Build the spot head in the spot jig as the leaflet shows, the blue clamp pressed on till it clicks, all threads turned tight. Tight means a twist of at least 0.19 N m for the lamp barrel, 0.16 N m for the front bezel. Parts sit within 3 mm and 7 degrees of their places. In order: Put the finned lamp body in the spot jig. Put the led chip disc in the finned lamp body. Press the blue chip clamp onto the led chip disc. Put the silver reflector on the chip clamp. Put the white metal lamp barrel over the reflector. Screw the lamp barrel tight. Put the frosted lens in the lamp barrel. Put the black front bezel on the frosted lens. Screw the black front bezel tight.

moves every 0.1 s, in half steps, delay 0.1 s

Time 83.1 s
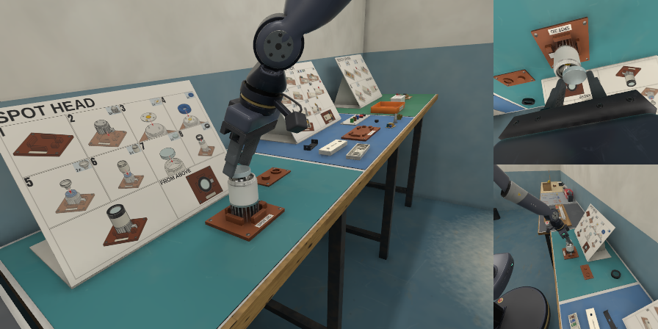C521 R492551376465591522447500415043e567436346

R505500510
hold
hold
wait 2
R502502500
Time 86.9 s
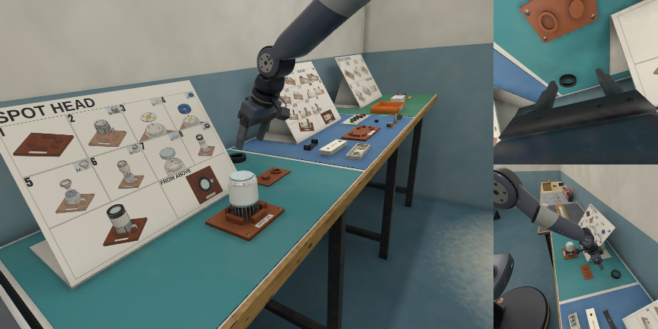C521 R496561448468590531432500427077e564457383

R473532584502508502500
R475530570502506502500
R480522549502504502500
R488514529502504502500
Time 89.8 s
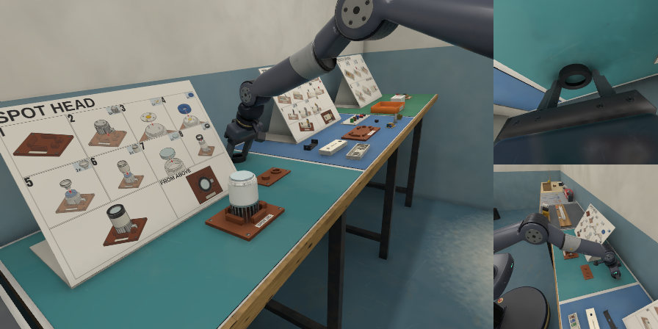C521 R485577468468589533428500431059e556487395

R502500498500500500490
R502500498500500500490
R502500498500500500490
hold
R502494496500498500500
R507486492500494500500
R511470485500488500500
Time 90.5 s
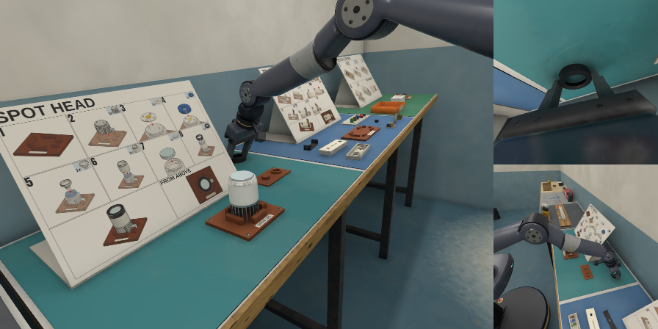C521 R486577468469589533428500430058e556486394

R516452473500480500500
R521440456500470500500
R527434440500464500500
R528434428500458500500
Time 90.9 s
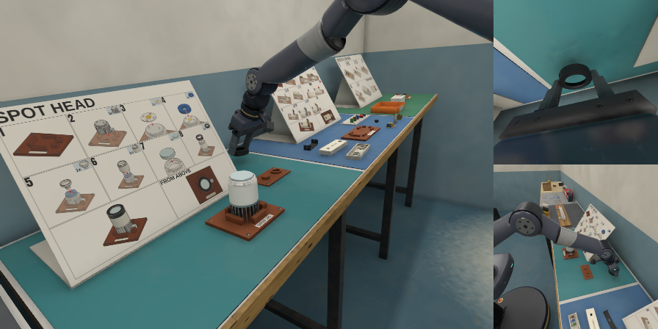C521 R489568462464589528439500420058e560474392

R526440418498456500500
R523450409498456500500
R519456403500456500500
R514464399500456500500
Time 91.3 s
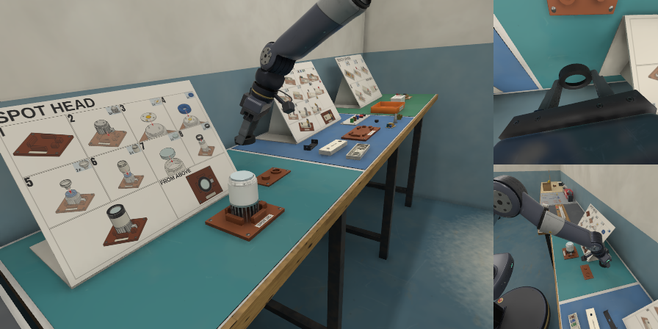C521 R495555442456589514471500404058e569452383

R510470394498454500500
R508476394498454500500
R504482392500456500500
R500488390500456500500
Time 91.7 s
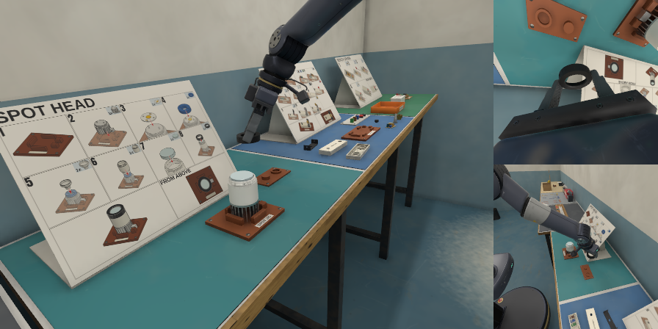C521 R497549420454589498504500400058e572443374

R498494390500456500500
R496500391498454500500
R492506395498456500500
R490508401500458500500
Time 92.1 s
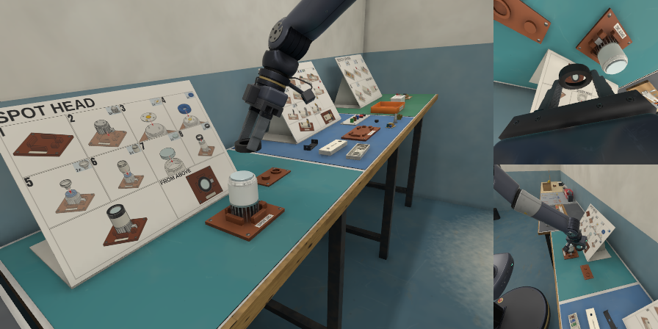C521 R496548399456589485533501406058e572440368

R491510413500464500500
R491510431498472500500
R493508455498482500500
R498502476500490500500
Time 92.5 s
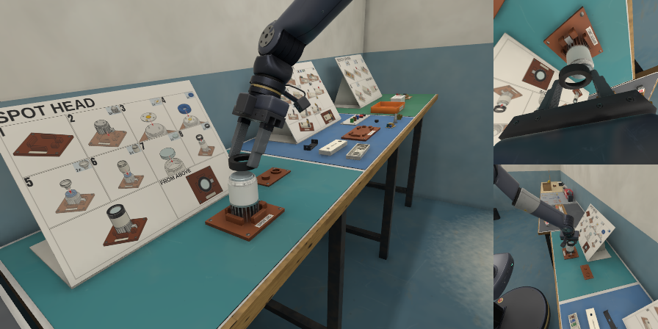C521 R494550380462589474557500418058e568440363

R501500490
R502498498500498500500
hold
hold
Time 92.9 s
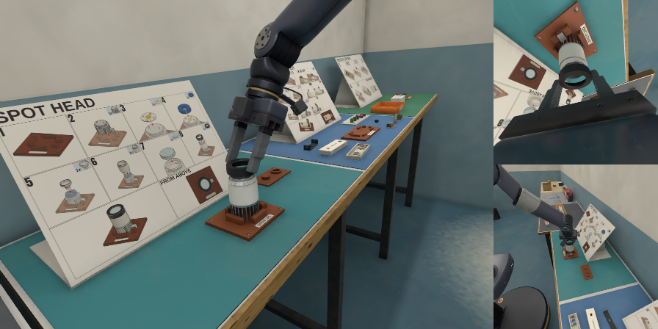C521 R493551377463589472561500421058e567441362

hold
hold
R502500502
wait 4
R502500498
R500504498
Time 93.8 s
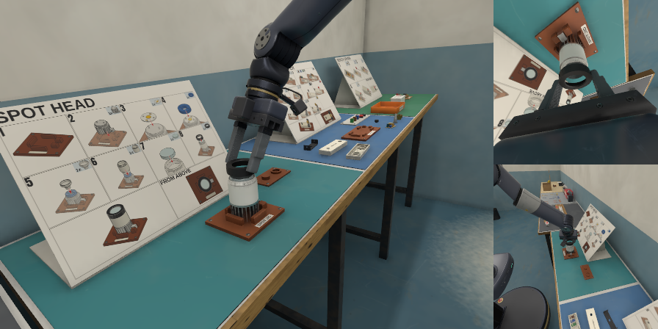C521 R493551377463589472561500421058e567441362

R500506498
R500508498
R502508498
R502508500
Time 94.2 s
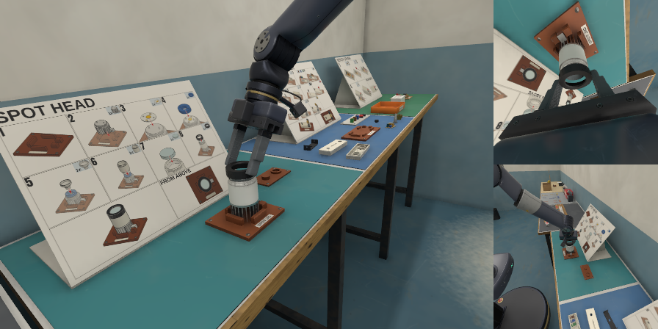C521 R493553377464589472561500421058e566442362

R502508500
R502508500
R502506500
hold
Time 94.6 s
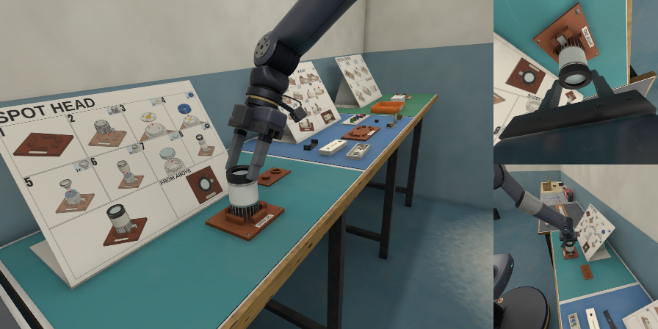C521 R493555377463589472561500421058e565443363

R502502500500500500500
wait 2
R502502500500510500500
R502502500500522500500
R502502500500538500500
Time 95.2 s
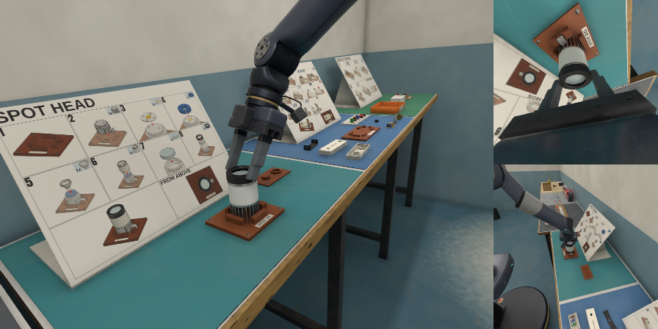C521 R493555377463589472559500419058e565442363

R500502500500552500500
R500502500500562500500
R502502500500566500500
R502502500500560500500
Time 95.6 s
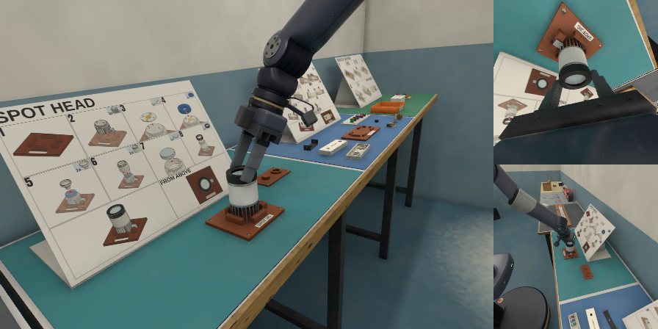C521 R492555377455589488526500404058e567439358

R502502500500554500500
R502502500498546500500
R502502500498538500500
R502502500498534500500
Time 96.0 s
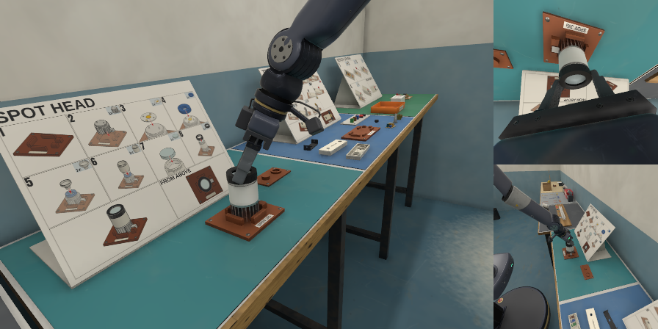C521 R493555378454589507486500401058e568437353

R502502498500532500500
R502502498500532500500
R502502498498532500500
R502502498498534500500
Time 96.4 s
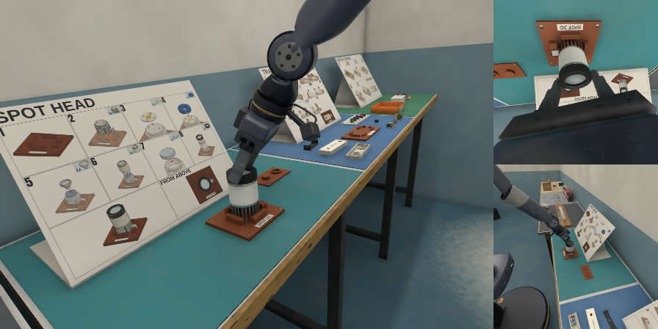C521 R493555378457589518462501407058e567437350

R502502498498538500500
R502502498498542500500
R502502498498550500500
R504502498498558500500
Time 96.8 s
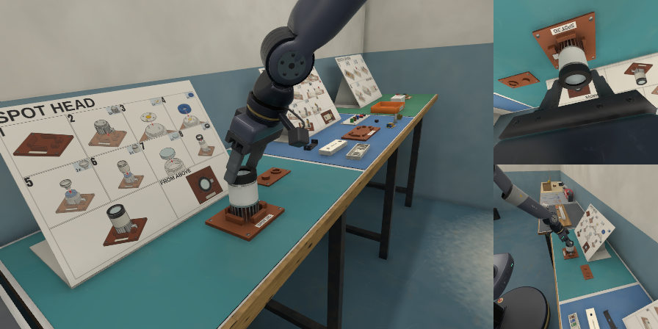C521 R493555378464589529438501421058e565437347

R504502498498566502500
R504502498500564502500
R504502498498558500500
R502502498498546502500
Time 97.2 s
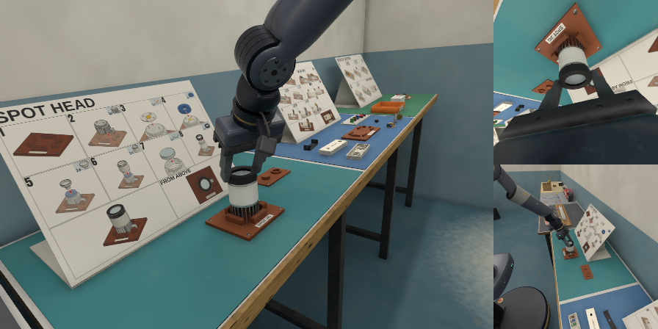C521 R493555379481588543410501457058e560440343

R502502498498530502500
hold
hold
R502498500500500500500
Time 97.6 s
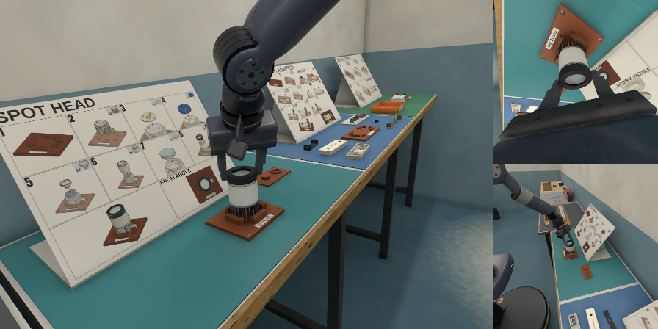C521 R493555379491588546402501479058e557443342

hold
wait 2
R502498500500500500520
hold
hold
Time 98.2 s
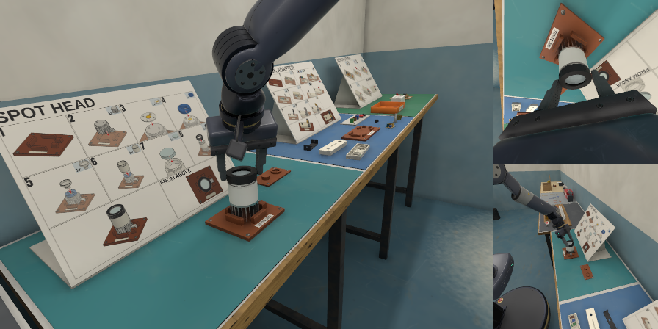C521 R493555379492588546402501479069e557443342

hold
hold
R502500500496492500500
R502500500494478500500
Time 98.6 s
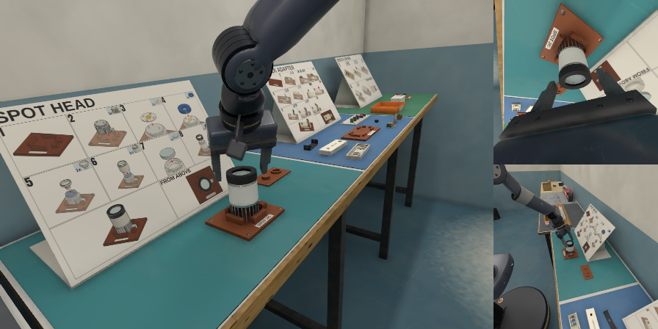C521 R493555378491589546402501478078e557443342

R502498500490462497500
R502498498485448493500
R500500500483440491500
R500502500485438491500
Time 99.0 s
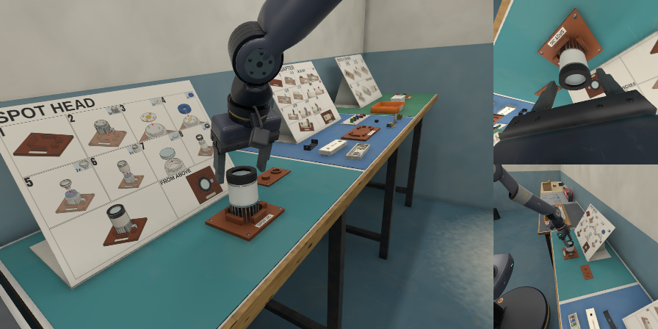C521 R493555378482593533414502449078e560440344

R502500498485438489500
R502500498487436485500
R502500498487428481500
R502502498490422477500
